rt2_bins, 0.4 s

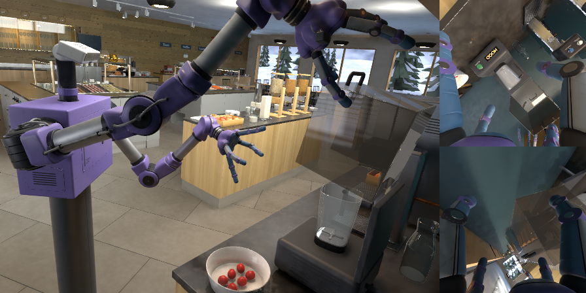R 890 -325 721, 88 7 -47, -26 90 -36, 195, tips 0 -110 179, 110 0 179, 0 110 179, -110 0 179. L 721 160 300, 78 -52 -34, 56 83 0, 136, tips 0 78 179, 146 0 157, 0 -78 179, -143 0 160. Camera 573 -1022 700, 0 96 -29, 100 2 8

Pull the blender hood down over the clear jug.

0 129 135 114 129 124 129 0 128 128 128 128 128 128 128 128 128 128 128 128 128 128 128 128 128 128 77 128 128 128 128 128 128 128 128 128 128 128 128
